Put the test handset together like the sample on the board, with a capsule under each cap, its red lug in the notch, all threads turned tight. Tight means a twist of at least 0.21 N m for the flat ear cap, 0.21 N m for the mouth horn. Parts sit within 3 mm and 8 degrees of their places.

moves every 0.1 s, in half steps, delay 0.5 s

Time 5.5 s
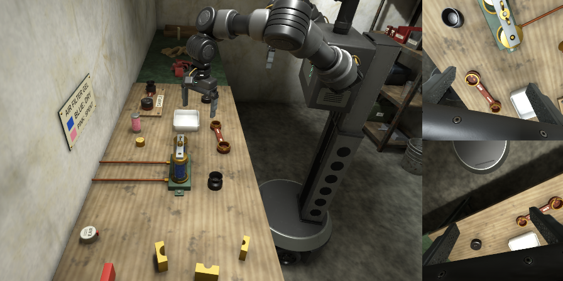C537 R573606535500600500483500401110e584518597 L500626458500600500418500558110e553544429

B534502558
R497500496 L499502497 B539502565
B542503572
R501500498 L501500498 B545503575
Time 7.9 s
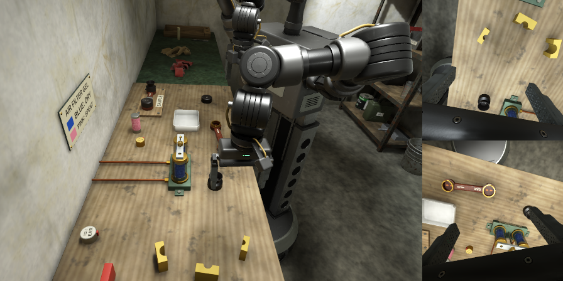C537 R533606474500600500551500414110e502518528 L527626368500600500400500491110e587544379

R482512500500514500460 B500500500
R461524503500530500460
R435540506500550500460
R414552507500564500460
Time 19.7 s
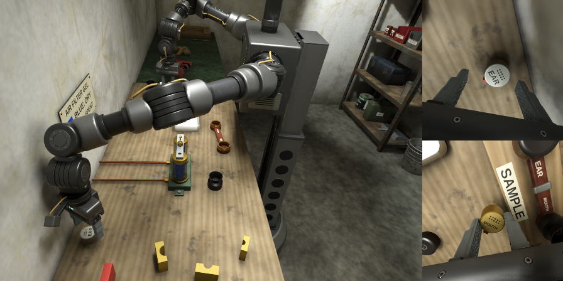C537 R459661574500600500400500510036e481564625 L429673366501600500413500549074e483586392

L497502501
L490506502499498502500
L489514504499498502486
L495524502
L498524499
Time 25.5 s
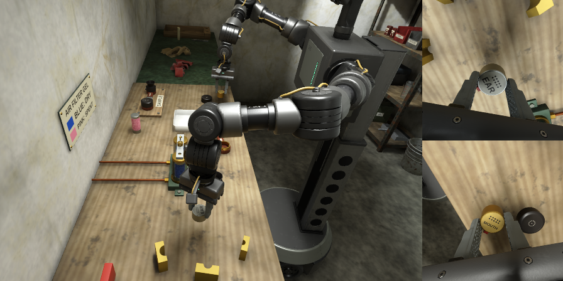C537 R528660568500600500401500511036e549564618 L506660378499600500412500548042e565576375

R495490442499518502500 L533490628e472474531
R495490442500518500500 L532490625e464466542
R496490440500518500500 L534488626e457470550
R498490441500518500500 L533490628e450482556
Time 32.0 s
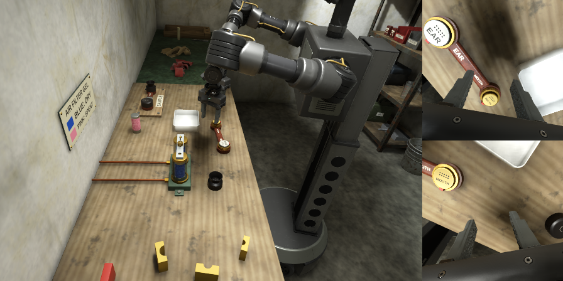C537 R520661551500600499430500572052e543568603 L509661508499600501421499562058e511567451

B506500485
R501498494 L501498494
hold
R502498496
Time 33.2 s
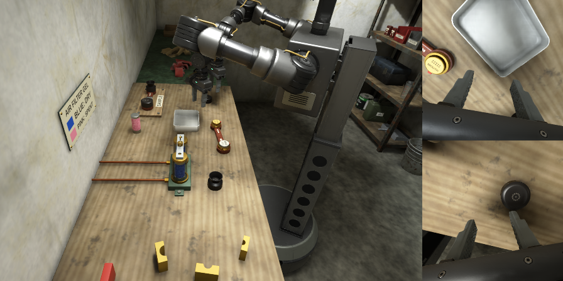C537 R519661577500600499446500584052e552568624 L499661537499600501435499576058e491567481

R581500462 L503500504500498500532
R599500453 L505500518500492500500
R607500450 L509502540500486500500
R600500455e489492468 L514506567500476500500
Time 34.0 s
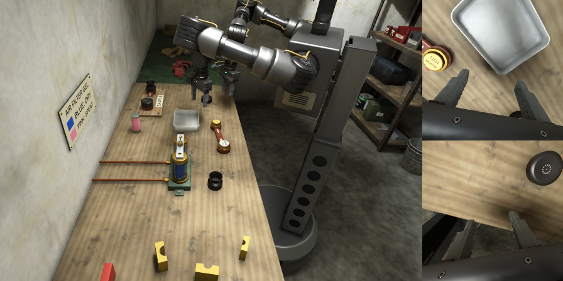C537 R541661567499600499446500584052e552568622 L500661540499600501431499573087e491568485

L526524620500454500500e558520613
L522528604500460500500e562514602
L518532582502466501500e552522579
L511532554502474501500
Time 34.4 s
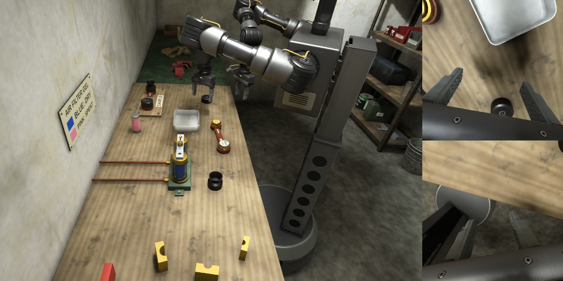C537 R555661561499600499446500584052e550567616 L505663561499600500414499552090e496572504

L504528529502482501500
L499520511
hold
hold
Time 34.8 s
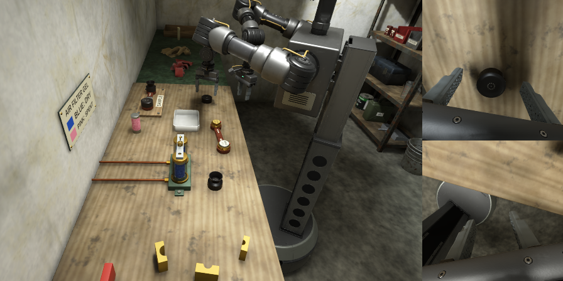C537 R556661560499600499446500584052e549567616 L509669582500600500403500524090e508577525

L502498501500500500500
hold
hold
hold
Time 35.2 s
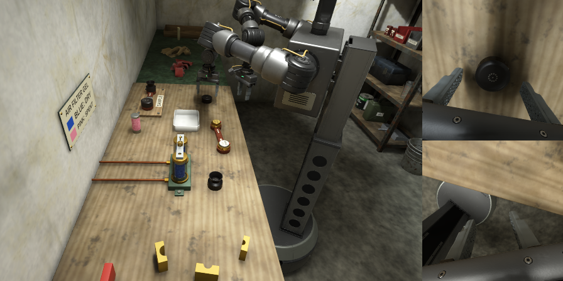C537 R555661560500600499446500584052e549567616 L510673586500600500401500516090e511581529

L500516500
L499532502500500500486
L499536502
L499528502
L498518499
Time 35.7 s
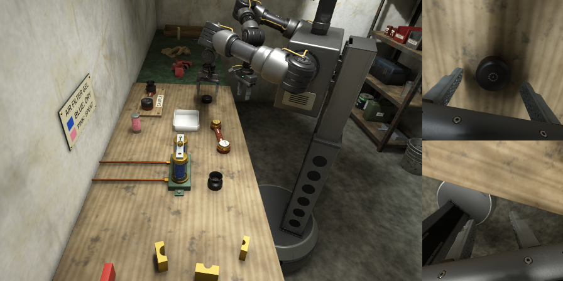C537 R555661560499600499446500584052e549567616 L510673586500600500401500516090e511581529

L500510500
L500504500
hold
hold
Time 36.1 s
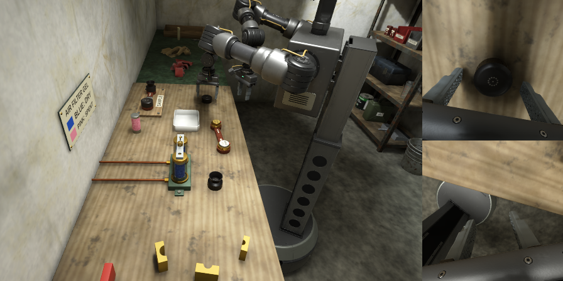C537 R555661560499600499446500584052e549567616 L510678587500600500401500516079e511585530

L500500500500500500479
hold
hold
hold
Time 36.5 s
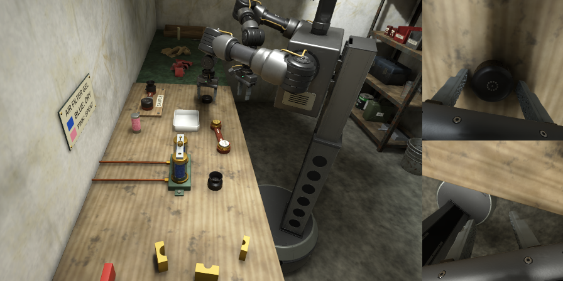C537 R555661560499600499446500584052e549567616 L510681587500600500401500516076e511586530

hold
hold
L500500500500500500496
hold
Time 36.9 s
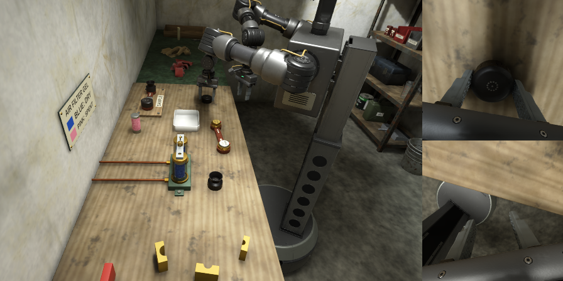C537 R555661560499600499446500584052e549567616 L510681587500600500401500516059e511586530

hold
R500486518 L501482498
R499472539 L503464495
R497458565 L504442487
R497454588 L511428477
R494460613e579468612 L514416462e479434461
R494474626e592464608 L518416453e481422453
R495494620e586478593 L519426447e485422453
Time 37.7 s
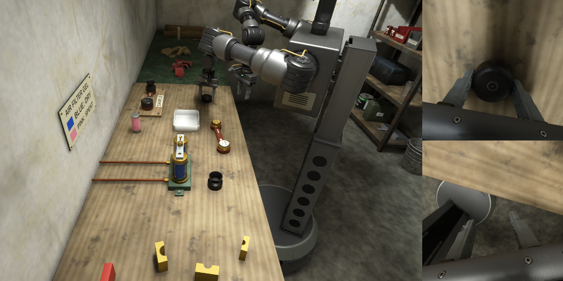C537 R555658564499600499446500584052e552565620 L510677586500600500401500516059e511584529

R495508602 L520442450e488440456
R496516572 L516468459
R496516549 L511486470
R497510525 L503496484
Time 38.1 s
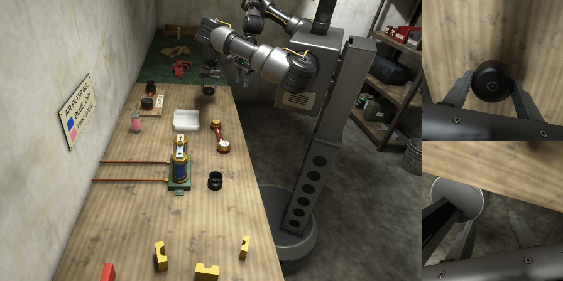C537 R554650585499600499446501584052e567558641 L512662579500600501401500516059e507571522

L501500494
hold
R501500498
hold
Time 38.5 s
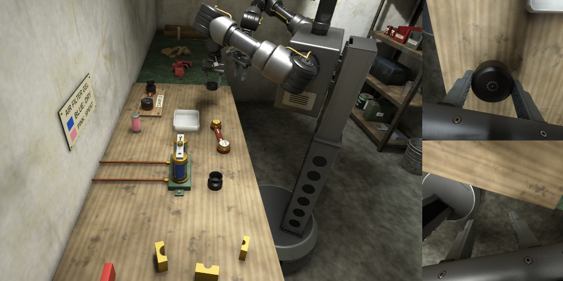C537 R553653602500600499446501584052e578560653 L516653571500600500401500517059e504563514

B500500502
B501500508
B501500518
B502500528
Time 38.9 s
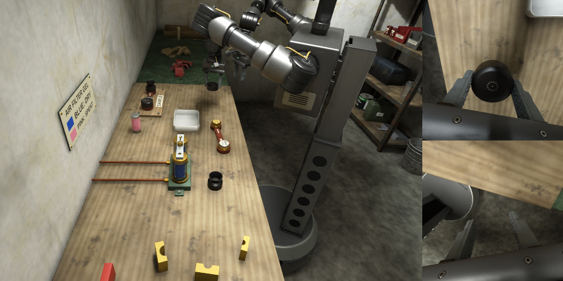C537 R553653603499600499446500584052e578560654 L516653570500600500401500516059e504563514

R497500496 L497500496 B502500538
B503500546
B503500554
B504500561
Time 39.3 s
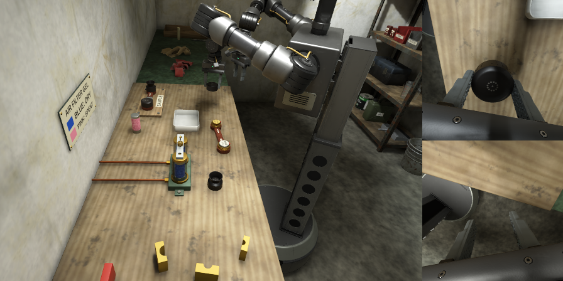C537 R551653601499600499444500583052e575560653 L515653568500600500401500514059e504563511

L501500498 B505500567
R499498497 B505500572
L499500497 B505500577
B505500581
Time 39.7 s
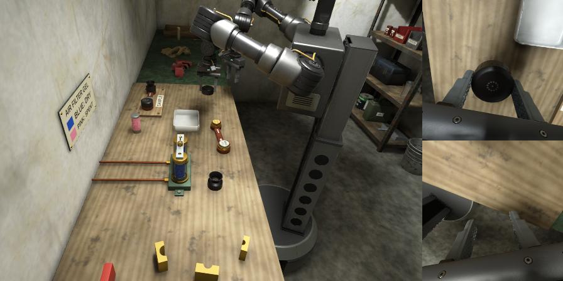C537 R539653591500600499434500575052e556560645 L508653553500600500400500501059e505563496

R501500498 L502498496 B505500582
B505500583
B506500584
B506500581
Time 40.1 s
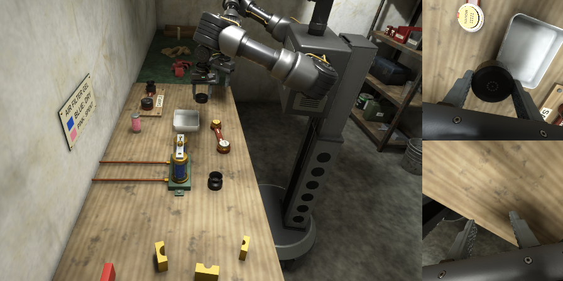C537 R524653572500600499420501559052e529560629 L501654529500600500402500480059e510563472

B505500580
B505500576
B505500573
B505500566
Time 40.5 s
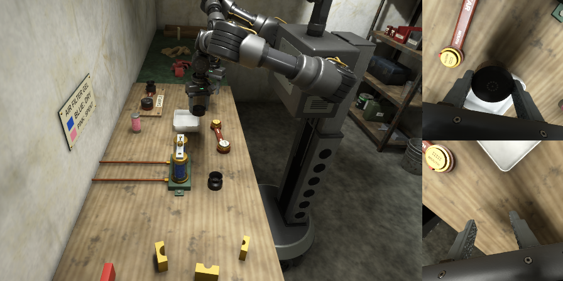C537 R512653547500600499408500538052e503560603 L500653499500600500410500457059e522563446

L499500502 B504500560
B503500552
B503500544
R501498503 L501498503 B503500535
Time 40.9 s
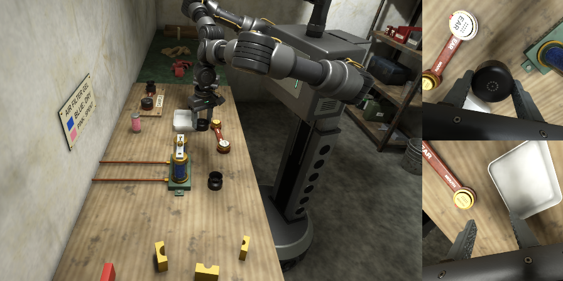C537 R506653521500600499401500516052e485560574 L506653472500600500422500438059e539563425

B502500526
B501500517
R500500504 L498500504 B500500508
hold
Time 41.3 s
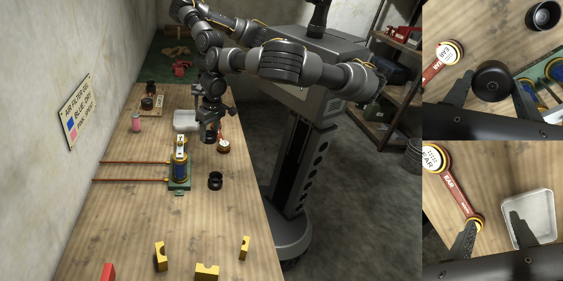C537 R506653503500600499400500501052e477560552 L513654454500600500433500426059e554563414

hold
hold
hold
hold
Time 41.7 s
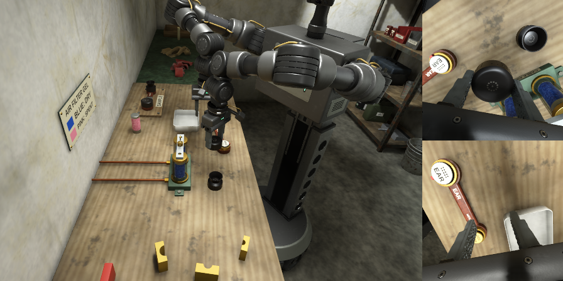C537 R506653497500600499400500495052e475560544 L516653448500600500437500422059e559563410

R505494480500494500532 L497500479
R509490460500488500500 L493500456
R512486430500480500500 L489500428
R515488410502472501500 L486500406
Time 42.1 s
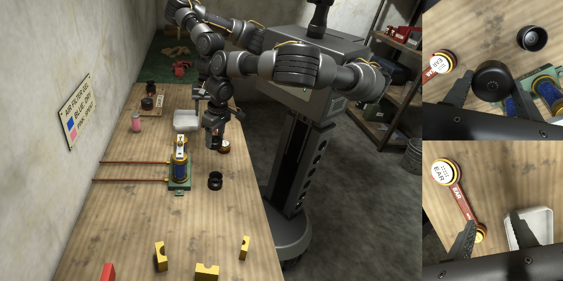C537 R506653497500600499400500495052e475560544 L516653449500600500437500423059e559563410

R521490390500466500500 L482500387
R523494380500464500500e544494397 L479500376
R522502377499464502500e552498394 L478498371
R523508375499462502500e558504395 L478498371
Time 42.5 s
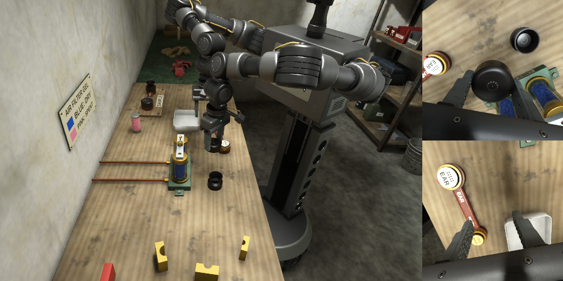C537 R508652490501600499401500487075e476559538 L515653441500600500437500423059e561563407

R524518378500462500500 L478498371
R522524377500464500500 L479500374
R521536381499464502500 L481500388
R520542387497464501500 L483500407
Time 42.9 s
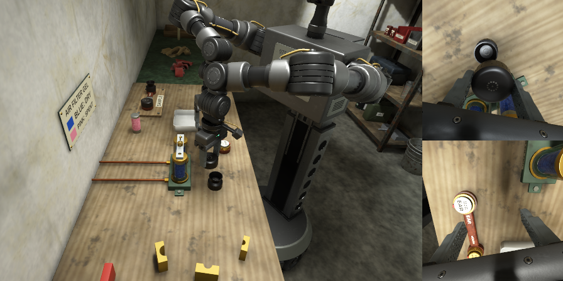C537 R512650466500600500407500463084e485558517 L510654417500600501437501423059e566564399

R516548403497466501500 L487498431
R512548426497472501500 L491498455
R508544453497480501500 L494498479
R503536475499486502500
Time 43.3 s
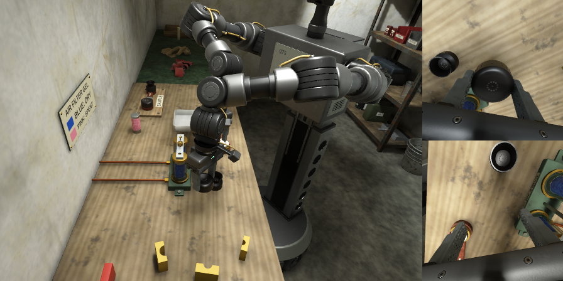C537 R516655441500600501420501440084e499563496 L506654391500600501437501423059e566567398

R500522491 L499498502
hold
hold
hold
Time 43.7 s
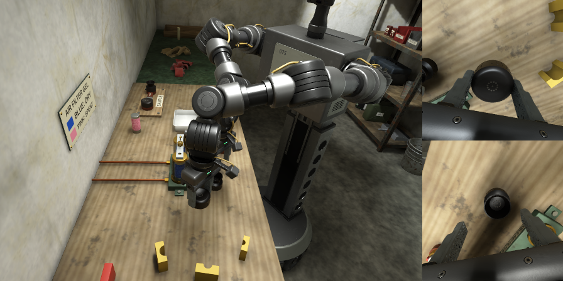C537 R520665425500600500434500425084e512571483 L504653380500600500437500423059e563570400

hold
R497528501
R493554501501500498486
R495560502
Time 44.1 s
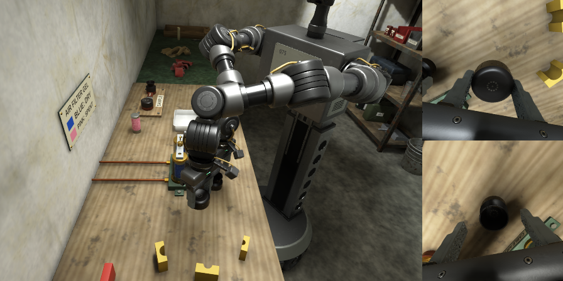C537 R520668424500600500436500423084e514573481 L504653381500600500437500423059e563570400

R497544501498500499500e494542499
R499530502e490532502
R499518502
R500508500
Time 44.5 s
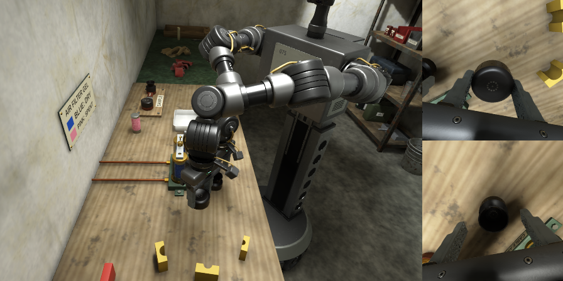C537 R519673424500600500436500423084e513577480 L504653381500600500437500423059e563570400

hold
hold
R500500500500500500479 L500500500
hold
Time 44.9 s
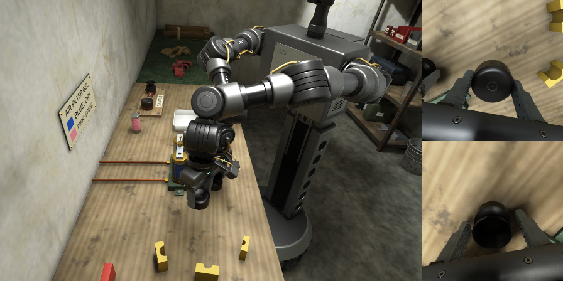C537 R518680424501600500436500423070e512584480 L504653381500600500437500423059e563570400

R502498501
hold
hold
R500500500500500500496
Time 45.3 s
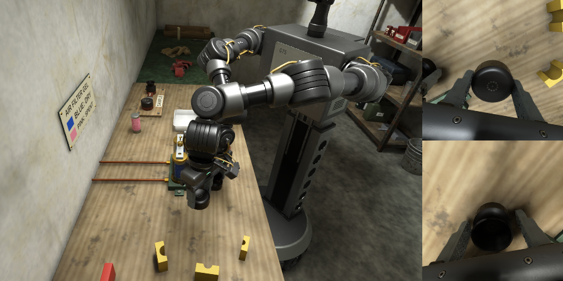C537 R518681424500600500436500423068e512584480 L504653381500600500437500423059e563570400

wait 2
R501486516 L506500505
R501470534 L513500509
R499448557 L522498515
R501438572 L526498519
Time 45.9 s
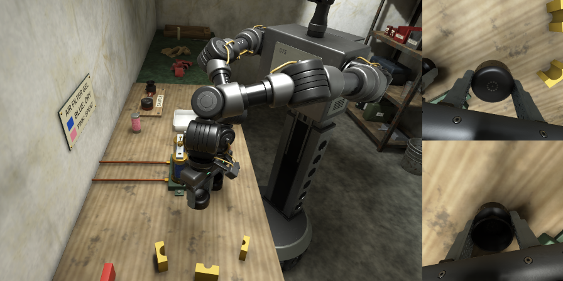C537 R519681424500600500436500423053e512584480 L504653381500600500437500423059e563570400

R501434576 L525498521
R501438570 L523498520
R500452554 L520500514
R499466538 L515500510
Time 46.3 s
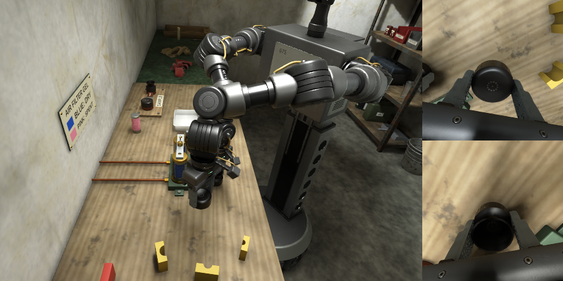C537 R519675430500600500436500423053e506579485 L507654382500600500437500422059e566568397

R499484520
hold
hold
R500500500
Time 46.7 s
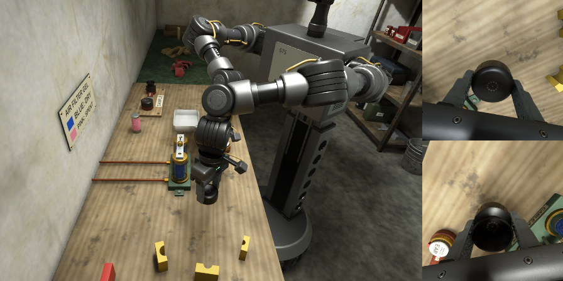C537 R519663444500600499436499423053e497568496 L511653386500600500437500423059e571566392

hold
B496500497
B484500487
B468501473
L505494509 B455502461
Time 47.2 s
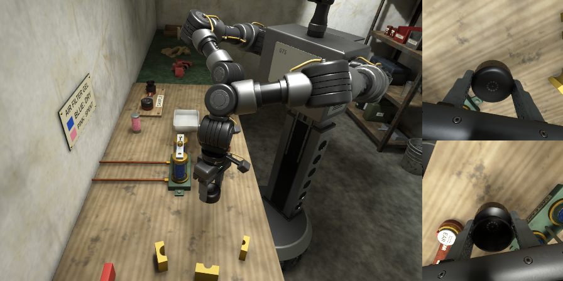C537 R519661446500600500436500423053e495566498 L512653387500600500437500423059e572566391

R509492513 B448502456
B450502459
R505496503 B457501465
B471501476
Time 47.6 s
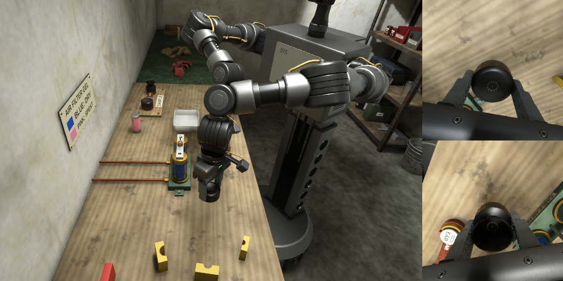C537 R520662452501600501433501426053e500566506 L512655392501600501434501425059e573566396

hold
R491506491 L491510491
L495504496
hold
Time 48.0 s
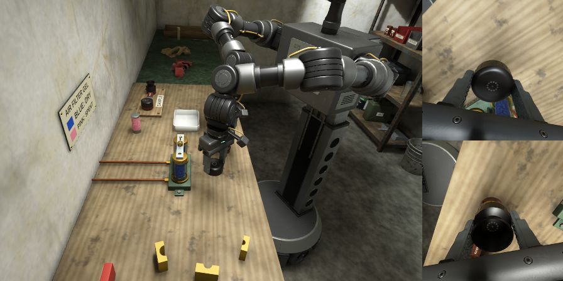C537 R533660478500600499425499434053e517566531 L517652420499600499425499433059e575566414

R505496503
hold
hold
hold
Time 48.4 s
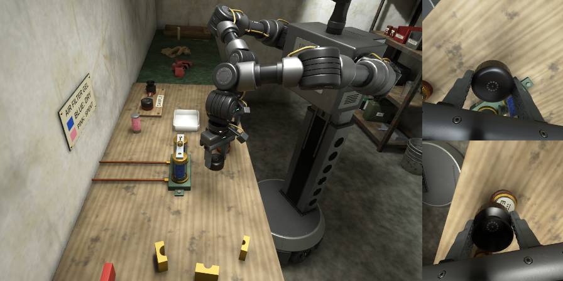C537 R533661479501600500424501435053e519566534 L516654421500600500424500435059e576566416

hold
hold
R500498504500498500500 L502498505500498500500
R495496515499492502500 L505498522499492502500
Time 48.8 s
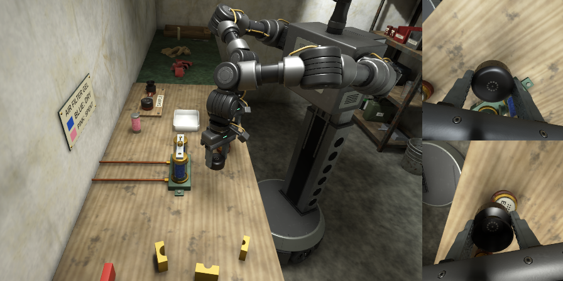C537 R534661479500600500424500435053e519566534 L517653422500600500424500435059e576566416

R487494531499484502500 L507500546499484502500
R480490555500472504500 L510500574500472504500
R474486572500462504500 L514500598500462504500
R467484586502454505500 L518500618502456505500e489490522
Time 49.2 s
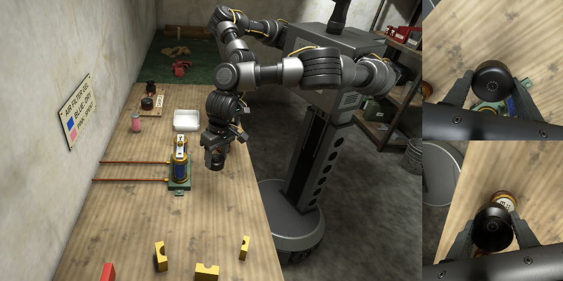C537 R533661479500600500424500435053e519566534 L517653422500600500425500434059e576566416

R463486593501450507500 L520502628501452507500e480490537
R461492597501448507500 L520506632501450507500e474502543
R462496595504450506500 L520512632504448506500e469506554
R466504583504456506500 L514518616504454506500e471500559
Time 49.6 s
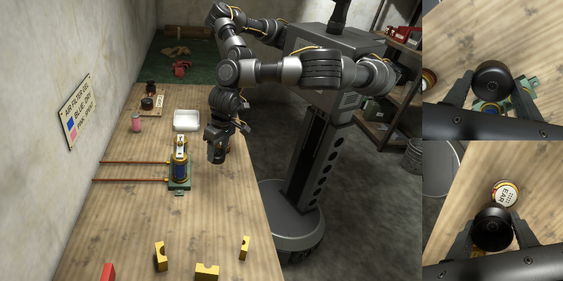C537 R530659489498600499437498422053e515563543 L519654435497600499438498421059e576566416

R471512568504462506500 L511524595504460506500e473508556
R479520543503472504500 L508528562503472504500
R488520521503480504500 L503528535503480504500
R495514506 L501518512
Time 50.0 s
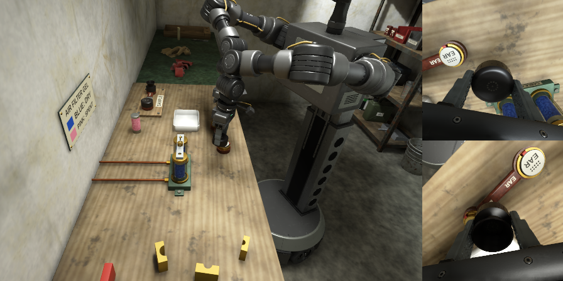C537 R522657509493600498469496405053e510558561 L523655462493600498469496405059e571566425

R500506500 L501508503
R502500501500500500500
R502500501
hold
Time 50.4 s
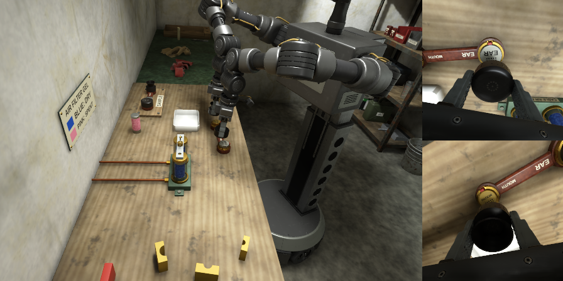C537 R517660519491600498490497400053e508559569 L524660477490599498491497401059e566569434

hold
hold
hold
R516516499 L516518499
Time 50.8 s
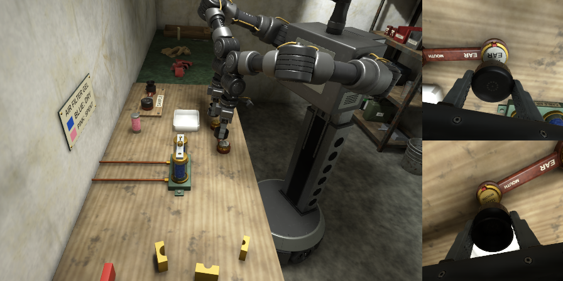C537 R517661519490599498492497400053e508560569 L524661477489599498492497400059e566570434

R530534499 L530536497
R528542498 L529542496
R515536496 L517536497
R507528499 L507528499
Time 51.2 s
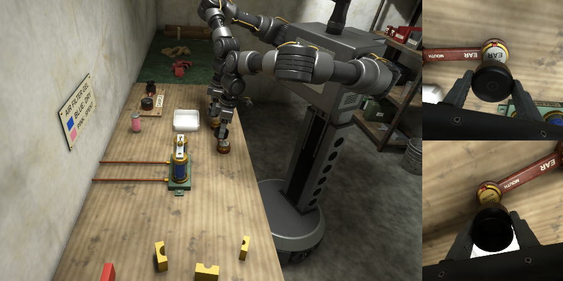C537 R517661519490600498492497400053e508560569 L524661477489599498492497400059e566570434

R502520501 L502520501
R499514502 L500514500
R500510500 L500510500
hold
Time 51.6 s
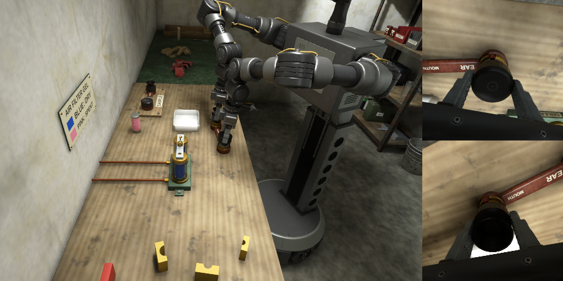C537 R522669518490600498492498400053e507565565 L529669476489599498492497400059e566575431

R496502498 L498502499
L496500500
R496500500 L496500500
L496500500
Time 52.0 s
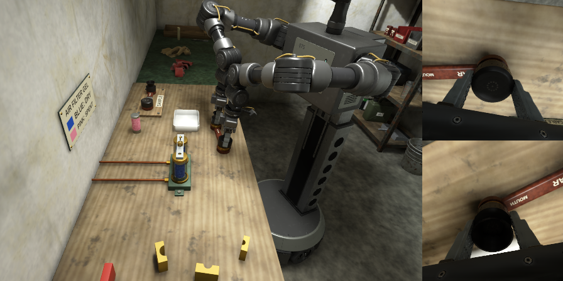C537 R522672519490600498492498400053e506568565 L529672477490599498492497400059e566577431

R496502498 L498502499
R498504499 L498504499
R500506500 L498506499
R500504500501500494500 L498504499500500496500
